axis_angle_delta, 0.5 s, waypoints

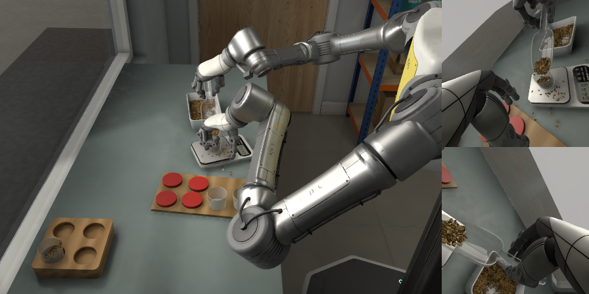R 685 -158 160, 19 -31 -93, 88 47 2, 15, tips 16 35 134, 26 66 135, 7 66 135, -11 47 60. L 558 62 122, 0 0 -100, -97 23 0, 65, tips 12 -10 134, 26 -91 135, 7 -92 135, -11 -44 71. Base. Camera 210 950 863, 29 -74 -61, -93 -36 0

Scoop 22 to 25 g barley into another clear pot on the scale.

right position: -0.5 0.9 1.0; rotation: -0.87 -0.49 -0.07 6.6; gripper: 0.0; thumb: 0.3 2.4 -0.9; index: -0.2 -1.2 -0.4; middle: -0.1 -1.1 -0.5; ring: 0.0 -0.1 0.0
left position: 0.0 -0.1 0.1; rotation: 0.02 -0.66 -0.75 0.6; gripper: 6.5; thumb: 0.0 0.0 0.0; index: 0.0 0.0 0.0; middle: 0.0 0.0 0.0; ring: 0.0 0.0 0.0
base: 0.0 0.0 0.0
